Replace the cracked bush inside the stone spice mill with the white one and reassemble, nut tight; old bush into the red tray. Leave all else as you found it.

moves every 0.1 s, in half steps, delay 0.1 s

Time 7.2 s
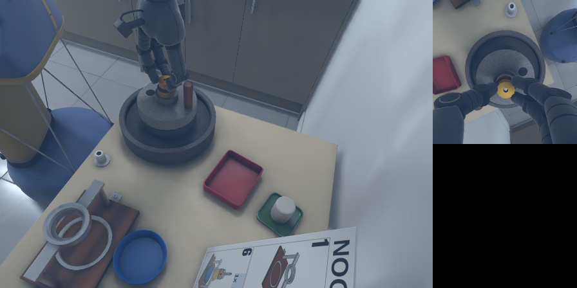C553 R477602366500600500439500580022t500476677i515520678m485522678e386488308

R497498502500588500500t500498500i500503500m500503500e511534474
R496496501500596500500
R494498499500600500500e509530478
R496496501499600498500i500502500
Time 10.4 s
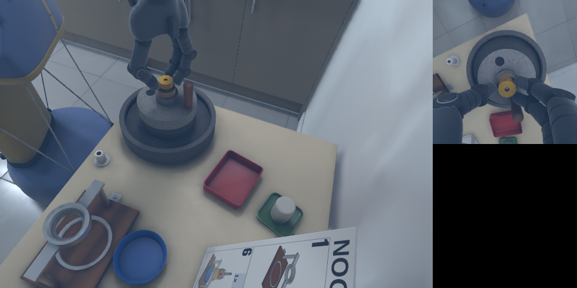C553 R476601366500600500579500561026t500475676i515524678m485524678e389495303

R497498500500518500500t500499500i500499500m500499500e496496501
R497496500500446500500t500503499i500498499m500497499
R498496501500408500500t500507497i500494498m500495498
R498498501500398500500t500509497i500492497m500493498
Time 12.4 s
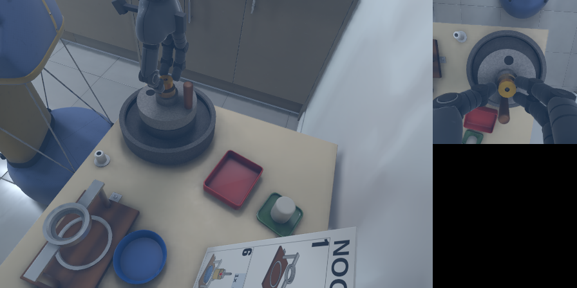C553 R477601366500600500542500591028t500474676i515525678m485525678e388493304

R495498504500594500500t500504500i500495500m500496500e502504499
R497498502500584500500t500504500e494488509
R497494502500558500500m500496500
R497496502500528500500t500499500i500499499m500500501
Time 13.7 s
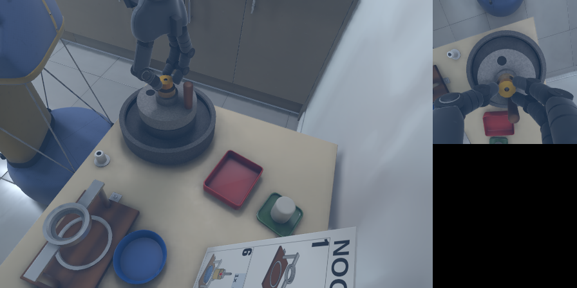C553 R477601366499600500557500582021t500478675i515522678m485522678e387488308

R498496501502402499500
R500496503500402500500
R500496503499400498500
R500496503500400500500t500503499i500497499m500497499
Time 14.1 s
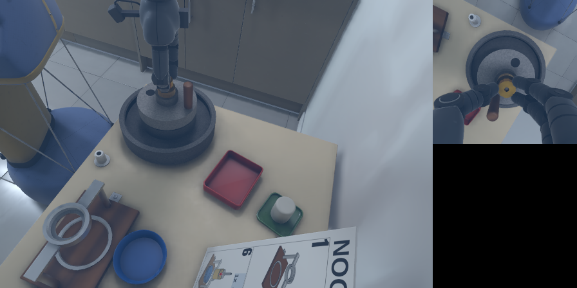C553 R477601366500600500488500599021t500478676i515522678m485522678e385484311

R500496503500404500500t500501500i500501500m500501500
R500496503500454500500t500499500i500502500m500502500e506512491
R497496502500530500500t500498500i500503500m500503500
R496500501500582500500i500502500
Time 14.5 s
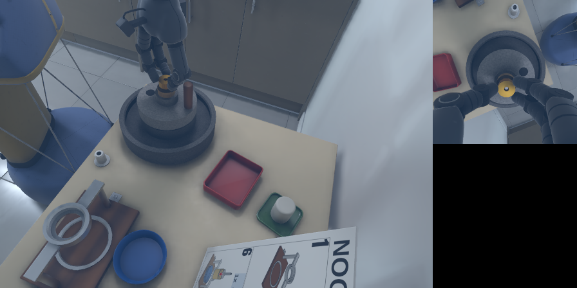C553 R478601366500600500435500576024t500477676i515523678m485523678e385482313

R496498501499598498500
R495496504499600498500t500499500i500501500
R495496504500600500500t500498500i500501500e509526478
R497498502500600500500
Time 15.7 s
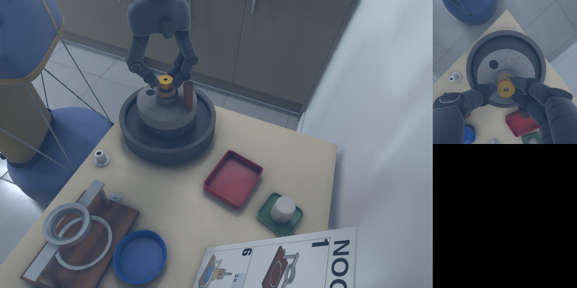C553 R477601367500600500588500547024t500476677i515522678m485522679e387490306

R500496500500400500500t500510497i500493498m500494498
R501496502502400499500i500492498m500493498
R501496502502400499500t500509497m500493498
R500496503500400500500
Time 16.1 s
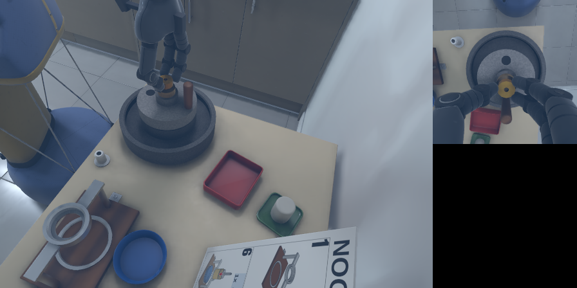C553 R477601366500600500536500593022t500477676i515521678m485522678e386487309

R500496503500400500500
R500496503500400500500t500506498i500495499m500496499
R500496503502400499500t500502500i500499500m500499500
R501496504502414499500t500499500i500501500m500501500e501496504
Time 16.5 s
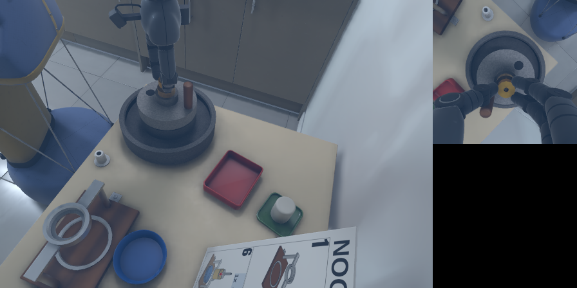C553 R477601366499600500464500593021t500477676i515521678m485522678e385483313

R500496503499482498500t500498500i500503500m500503500e508516484
R497498502499556498500t500497500i500503500m500504500
R496498501500592500500
R496496501500600500500t500499500i500502500m500501500
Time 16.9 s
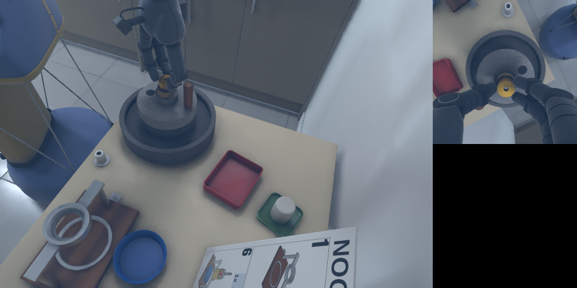C553 R477601366500600500449500586027t500475677i515524678m485524678e385484312

R497496502500600500500t500499500
R494496502498600501500e508524481
R494498502498600501500
R497498502500598500500m500501500
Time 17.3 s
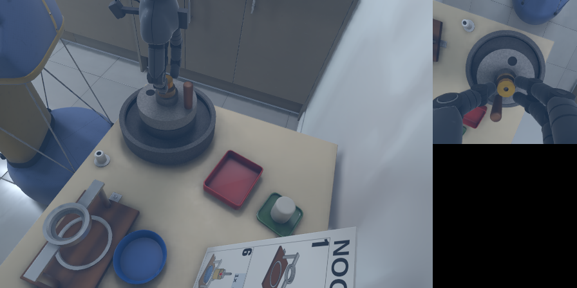C553 R477601366500600500520500598030t500473677i515525678m485525678e386487308

R498496504500598500500t500504500i500496500m500496500
R496496505500600500500t500506500i500494500m500495500
R495498504497598500500m500495500
R497498502499542498500t500501499i500499499m500499499e501498502
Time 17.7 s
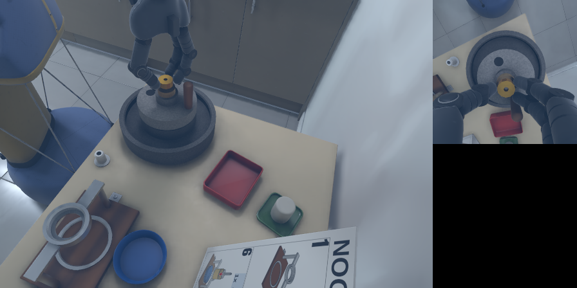C553 R477601367500600500580500560025t500476677i515523679m485523678e387490306

R498498501500464500500t500504498i500497498m500496498
R500496500500414500500t500508496i500494497m500494497
R500496500500400500500t500509497i500493498m500493498
R500496500500400500500t500509497i500493498
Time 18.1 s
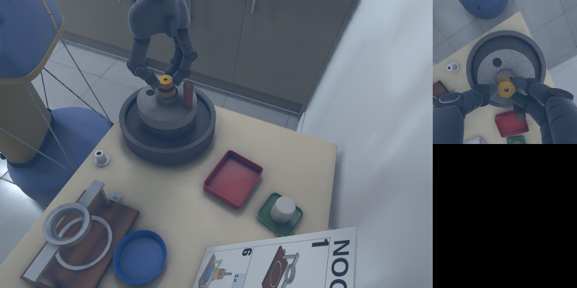C553 R477601366500600500574500567022t500477676i515522678m485522677e387488308

R500496500500400500500
R501496502500400500500
R501496502500400500500
R500496503500402500500
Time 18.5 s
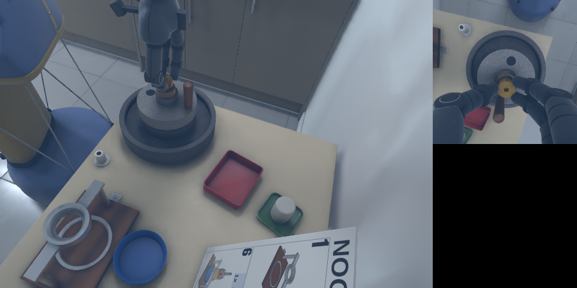C553 R477601366500600500510500599021t500478676i515521678m485522678e385484311

R500496503500402500500t500504499i500497499m500497499
R501496504500400500500t500499500i500501500m500501500e497492510
R500496503500436500500t500498500i500502500m500502500e504510492
R498496501500512500500t500498500i500503500m500503500
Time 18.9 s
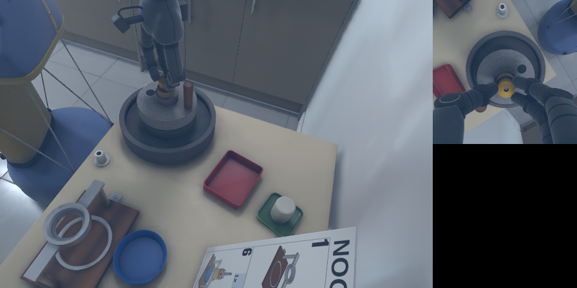C553 R477601366500600500449500586022t500477676i515522678m485522678e384480315

R498496501500574500500
R497498502500598500500t500499500e508528474
R494498502499600498500t500499500i500501500
R496496501499600498500t500499500
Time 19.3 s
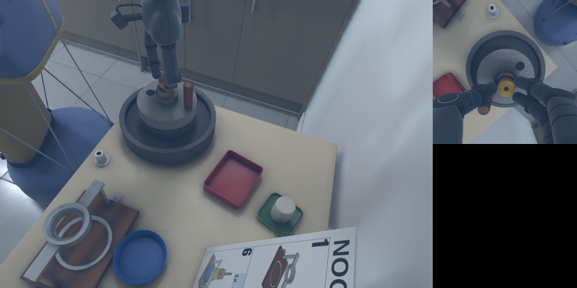C553 R477601366500600500472500596027t500475676i515524678m485525678e385484311

R494496502500600500500t500499500i500501500m500501500
R495498504500600500500t500499500
R495498504500600500500
R497498502500596500500t500505500i500495500m500496500e511522484
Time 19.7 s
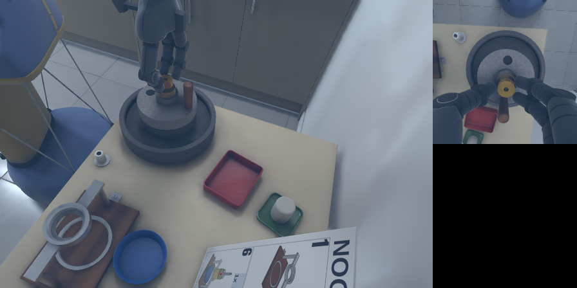C553 R477601366500600500544500590029t500474676i515525678m485525678e386488308

R498496504500590500500t500505500
R498496504500572500500
R498496504500540500500t500501500i500499500m500499500
R497498502500514500500t500504498i500498499m500498499
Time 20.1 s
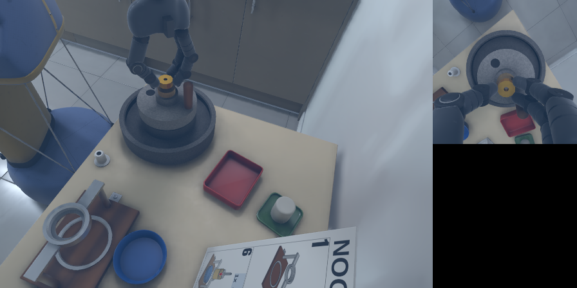C553 R477601367500600500589500546023t500476677i515522678m485523678e387491306

Rt500508497i500495498m500495498
Rt500510497i500493498m500493498
Rt500509497i500493498
R498496501500498500500t500508497
R498496501500472500500t500506498i500495499m500496499
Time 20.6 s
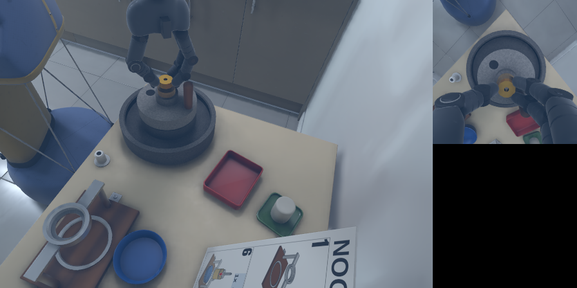C553 R476601367500600500591500540021t500478676i515522678m485522678e387491305

R498496501500434500500
R498496501500410500500i500495498e493480518
R498496501500402500500t500507498i500494498m500495499
R500496503500400500500t500508497i500493497m500494498
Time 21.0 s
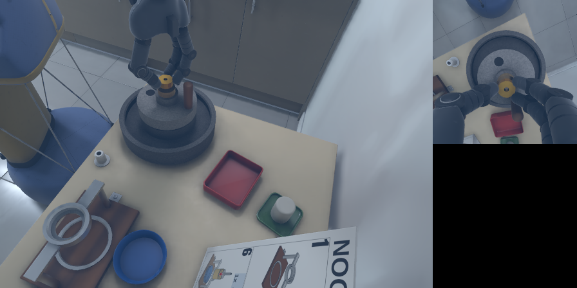C553 R477601366500600500568500573021t500478676i515522678m485522678e386488308

R501498502500400500500t500509497m500493498
R500496503500400500500i500493498
R500496503500400500500m500494498
R500496503502400499500t500508497i500494498m500495498
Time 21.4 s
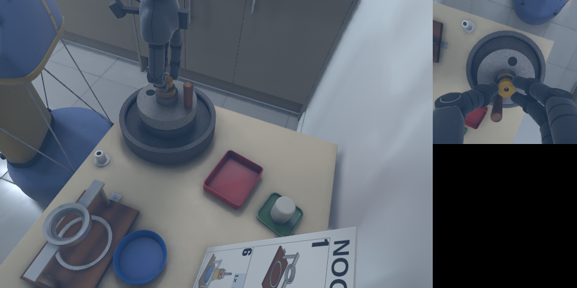C553 R477601366500600500503500600021t500478676i515521678m485522678e385484312

R500496503502402499500t500503499i500498499m500498499
R498496504500408500500t500499500i500501500m500501500e499492508
R498496504500468500500t500498500i500502500m500502500e509514488
R497498502500544500500t500497500i500503500m500503500
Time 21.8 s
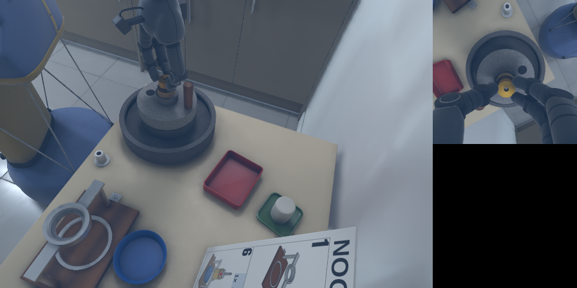C553 R477601366500600500437500577023t500477677i515522678m485522678e384480315

R497498500500588500500
R496498501499598498500
R496496501499600498500t500499500
R495496504500600500500e510524480
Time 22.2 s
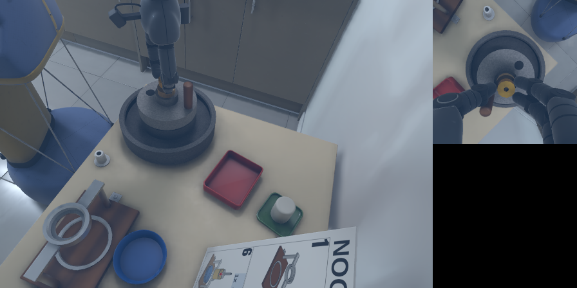C553 R477601366500600500480500598028t500474677i515525678m485525678e385484311

R497496502500600500500i500501500m500501500
R497498502498600501500
R495498504498600501500t500502500i500499500m500499500
R495498504500598500500t500505500i500496500m500496500e508524481
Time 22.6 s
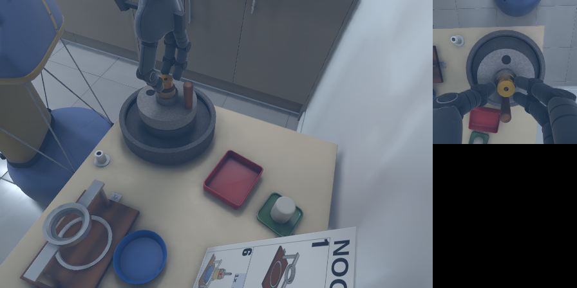C553 R477601366500600500550500586030t500473677i515525678m485525678e386488308

R498496504500598500500t500505500
R498498501500556500500t500505500i500496500m500496500e500504497
R500496503500480500500t500502499i500499500m500499500
R498496501500422500500t500505498i500497499m500498499
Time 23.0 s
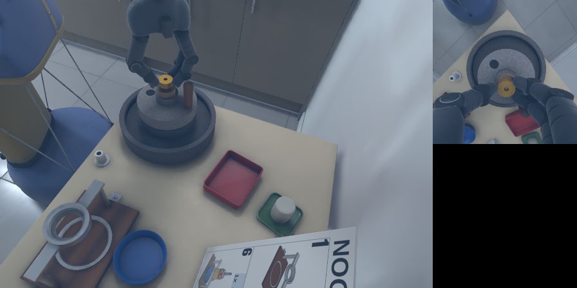C553 R477601366500600500591500542023t500477677i515522678m485523678e387490306

R498498501500402500500t500509496i500495498m500495498
R498496501502400499500t500510497i500493498m500494498
R498496501502400499500t500509497i500494498
R500496503500400500500t500509497i500493498m500494498
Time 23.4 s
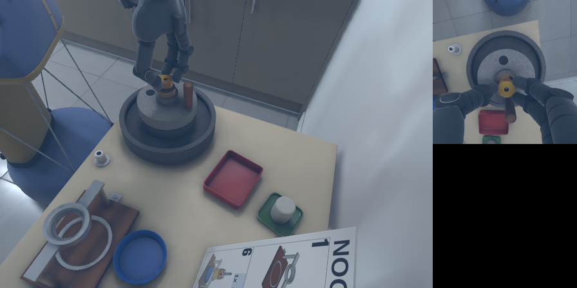C553 R477601366500600500549500587022t500478676i515522678m485522677e385486309

R500496503500400500500
R501496504500400500500
R500496503500400500500t500505498i500497499m500497499
R500496503500402500500t500501500i500499500m500499500
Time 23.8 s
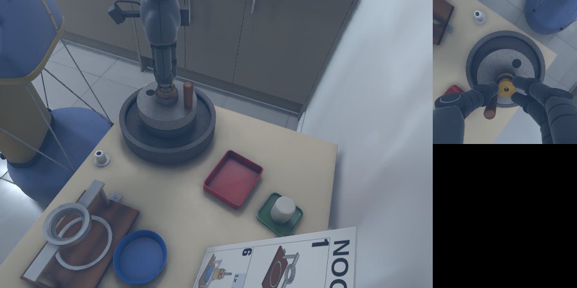C553 R477601366500600500478500597021t500478676i515521678m485522677e384482313

R498496504502426499500t500499500i500502500m500502500e498496504
R497496502500496500500t500498500i500503500m500503500e506522478
R496496501499564498500t500498500i500503500m500503500
R497498500499596498500
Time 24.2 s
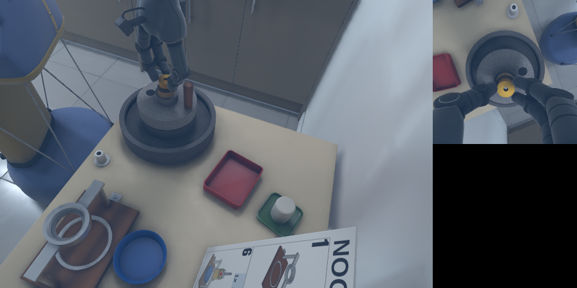C553 R477601366500600500439500579025t500475677i515523678m485523677e384481314

R497498502500600500500m500499500
R495498504500600500500t500499500m500500501
R497496502500600500500t500498500i500501500
R497496502498598501500m500501500
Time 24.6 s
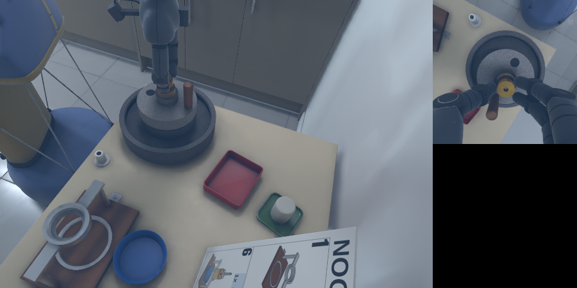C553 R477601366500600500505500600028t500474677i515525678m485525678e385485310

R495496504498598501500e511522482
R495498504500600500500t500506500i500495500m500494500
R497498502500600500500t500506500i500495500m500495500
R497498502500590500500
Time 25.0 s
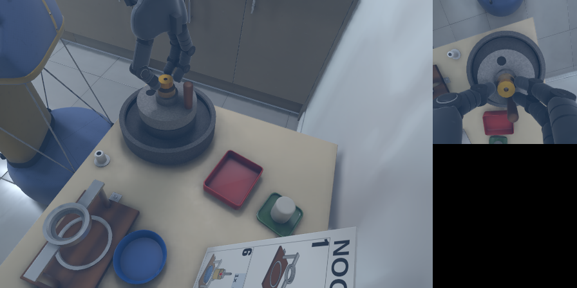C553 R477601366500600500571500571029t500474677i515525678m485525678e387489307

R498496504499526498500t500502499i500499500m500498499e498492507
R498496501500450500500t500505498i500497499m500496499
R498496501500410500500t500509497i500494498m500493498
R498498501500400500500t500510496i500493497m500492497
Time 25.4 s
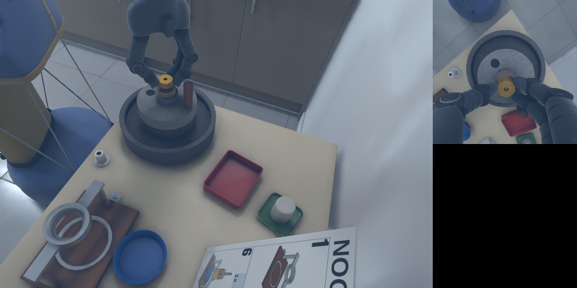C553 R477601366500600500583500556023t500477677i515522678m485522678e386488308

R498496501500400500500t500511496m500492497
R500496503500400500500i500493498
R500496503500400500500
R500496503500400500500
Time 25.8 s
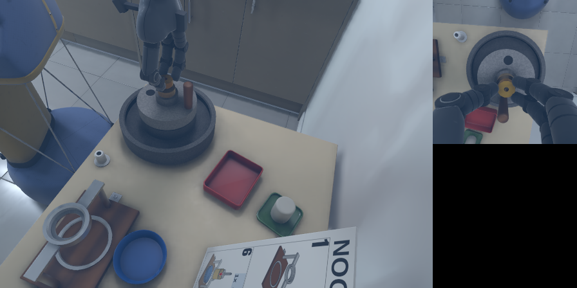C553 R477601366500600500525500597021t500478676i515521677m485521678e385484311

R500496503500400500500t500509497i500494498m500493498
R500496503502400499500t500504499i500498499m500497499
R500496503502402499500t500499500i500501500m500501500e496492508
R498496504500452500500t500498500i500502500m500502500e509526478
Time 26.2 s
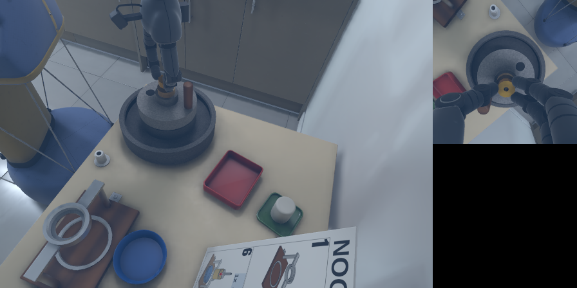C553 R477601366500600500454500589021t500477677i515521678m485521678e384480315

R497496502500530500500t500497500i500503500m500503500e521556451
R497498500500582500500
R497498500500598500500e512532473
R495496504497600500500t500499500
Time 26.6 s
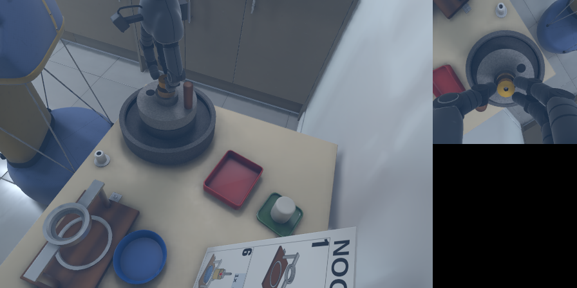C553 R477601366500600501459500591027t500474677i515524678m485524678e386486309

R495496504498600501500
R497496502500600500500m500501500
R497498502500600500500t500499500i500501500e507526480
R496498501500598500500
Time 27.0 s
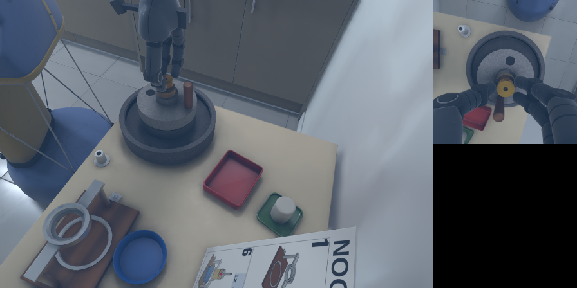C553 R477601366500600500521500598029t500473677i515525678m485525678e387489307

R497498502500594500500t500506500i500496500m500495500
R495498504498588501500t500506500
R496496505497568500500m500495500
R498496504499536498500t500502499i500499500m500499499
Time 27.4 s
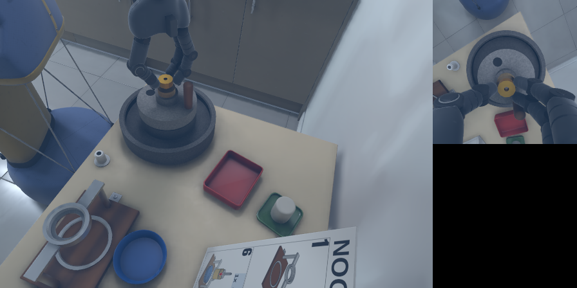C553 R476601366500600500584500554024t500477677i515523678m485523678e388493305

Rt500505498i500498499m500496499
Rt500509496i500495498m500494497
Rt500511496i500494498m500492497
R500496503500480500500t500507498i500496499m500495499
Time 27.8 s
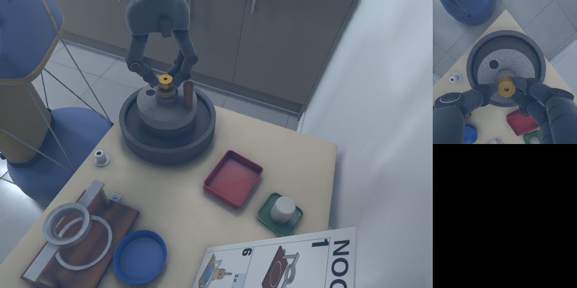C553 R476601366500600500592500540023t500477677i515522678m485523678e388493304

R498496501500444500500e502500499
R498496501500414500500t500507498i500496499m500495499e494484509
R500496503500402500500t500508497i500495498m500494498
R500496503500402500500t500509497i500494498
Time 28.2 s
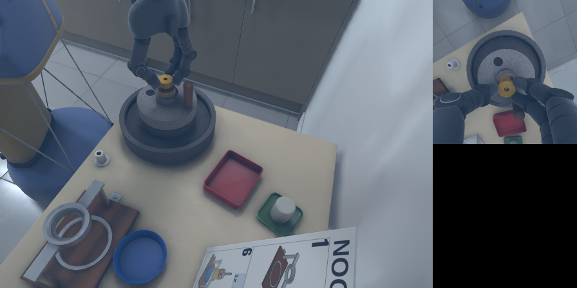C553 R477601366500600500572500570022t500478677i515522678m485522678e387491305

R501496502500400500500
R500496503500400500500t500510497m500494498
R500496503500400500500
R500496503501402502500
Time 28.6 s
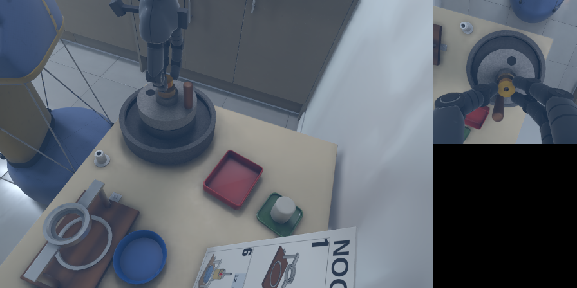C553 R477601366500600500516500599022t500477677i515522677m485522678e386486309

R499496506501402502500t500505498i500497499m500497499
R499496506502402499500t500499500i500499500m500499500
Rt500498500i500502500m500502500e500510490
R497496502499522498500t500498500i500503500m500503500e507528477
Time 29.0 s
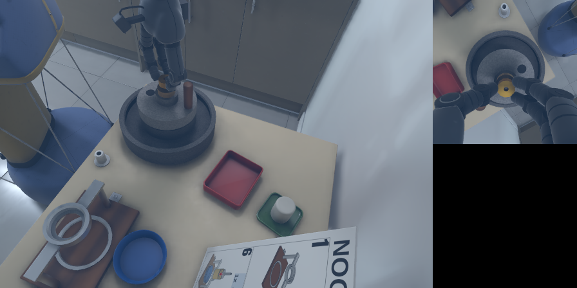C553 R478601366500600500439500579023t500476677i515522677m485521678e385482313

R497498500500580500500t500498500i500504500m500504500
R497498500500598500500
R496496501500600500500i500501500
R495496504498600501500
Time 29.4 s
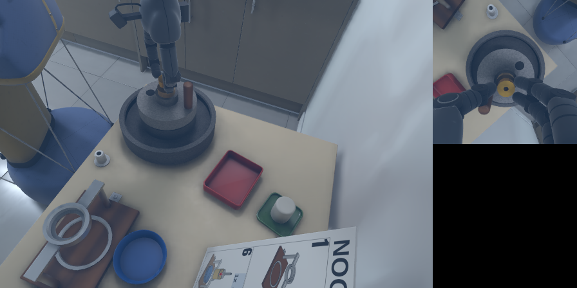C553 R477601366500600500474500596029t500473677i515525677m485525678e386487309

R494498502498600501500e509522483
R497498502500598500500
R497498502500600500500
R495496504500600500500t500506499i500496500m500495500
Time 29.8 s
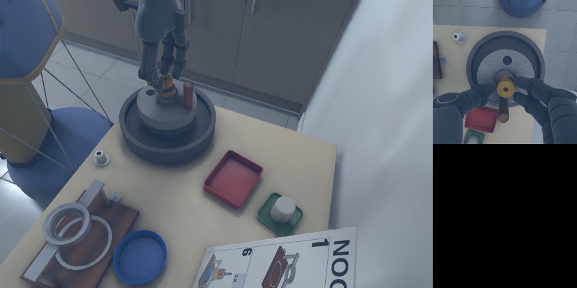C553 R477601366500600500544500590030t500473677i515525678m485526678e387490306

R496496505499600498500
R497498502500576500500t500506500i500496501
R498498501500502500500t500499500i500496501m500501500e499492506
R498498501500434500500t500503499i500499500m500497499e495482514
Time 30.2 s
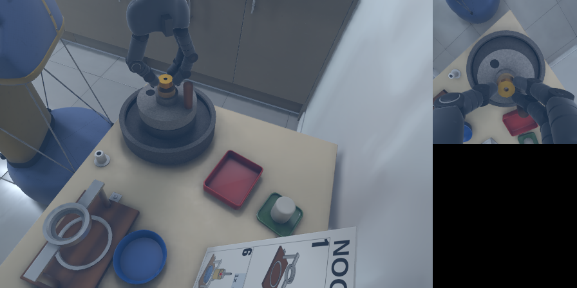C553 R476601367500600500588500547024t500477677i515523678m485523678e388493304

R498496501500404500500t500507497i500496498m500495498
R500498500500400500500t500511496i500494497m500492498
R500496500500400500500
R501496502500402500500t500510497i500494498m500492498
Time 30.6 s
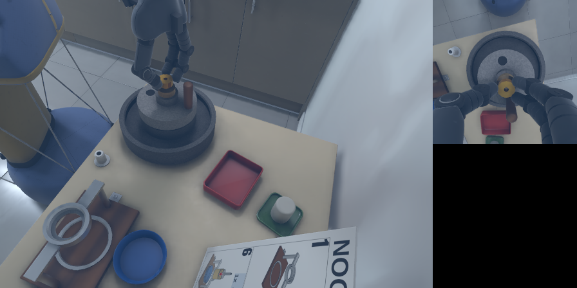C553 R477601366500600500552500585022t500477676i515521678m485522678e386488308

R501496502500400500500e498492507
R501494504502400499500
R501494504502402499500
R501494504500412500500e503500500
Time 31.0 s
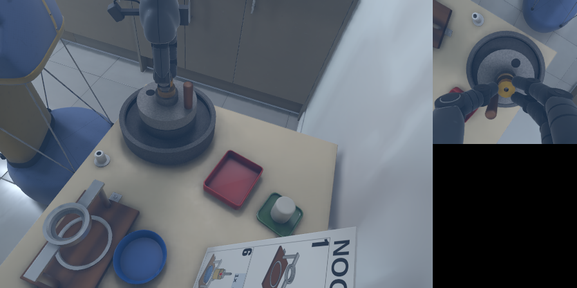C553 R477601366500600500482500598021t500477676i515521678m485521678e385485310

R501492504500428500500
R500494503500458500500
R498492504499484498500
hold
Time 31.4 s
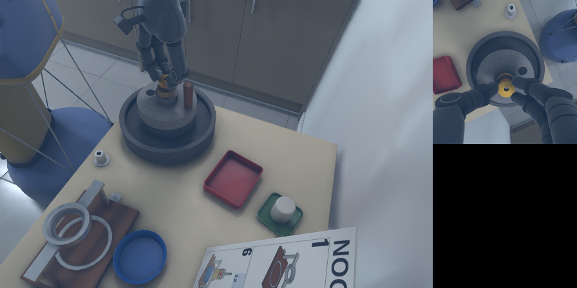C553 R477600366500600500436500577021t500478677i515521678m485522678e385484312

R498494504
Rt500508497i500496498m500495498
R498496504500504500500t500503499i500499499m500498499
R498498504500514500500t500499500i500501500m500501500
